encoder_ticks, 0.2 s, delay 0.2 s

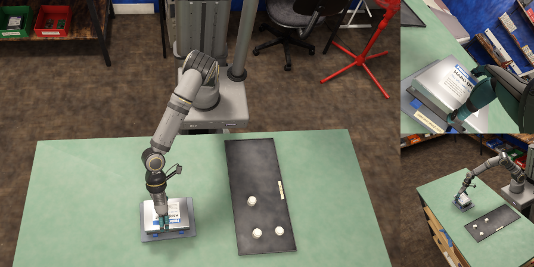R joints 8 31 -21 96 63 32 -76, 565 -158 70, 6 1 -100, 100 7 6, 81, tips 13 -14 101, 18 96 99, 3 95 103. Torso joints 519. Base. Camera 899 -90 1190, -50 5 -87, 5 100 3
2138,2396,1806,3143,2765,2413,1184,81,13,-14,101,18,96,99,3,95,103,519,0,0,2048

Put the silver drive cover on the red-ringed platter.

2169,2424,1825,3131,2797,2442,1168,81,12,-2,104,17,90,102,4,86,104,520,0,0,2048
